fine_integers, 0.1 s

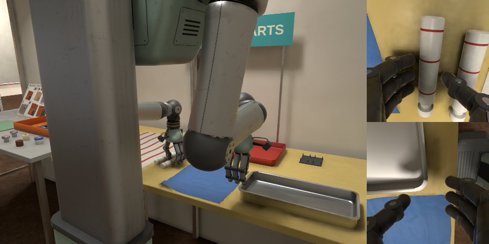R 338 -137 897, 0 -1 -100, -100 -3 0, 48, tips 0 -33 145, 23 32 147, 0 32 147, -23 32 147. L 477 239 826, -1 0 -100, 14 99 0, 36, tips 0 28 145, 23 -26 147, 0 -26 147, -23 -26 146. Base. Camera -428 -439 1281, 80 55 -24, 56 -83 -2
33767,-13695,89729,22558,-21816,83,4794,0,-3345,14477,2303,3216,14708,0,3220,14695,-2303,3186,14671,47677,23939,82613,-2132,-31221,54,3588,0,2765,14534,2303,-2592,14668,0,-2593,14657,-2303,-2594,14645,0,0,0

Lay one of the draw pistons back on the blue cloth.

33738,-13725,89727,22558,-21816,83,4839,0,-3328,14473,2303,3228,14702,0,3230,14689,-2303,3166,14664,47660,23928,82264,-2145,-31240,60,3605,0,2775,14527,2303,-2558,14659,0,-2604,14651,-2303,-2604,14639,-9,4,0
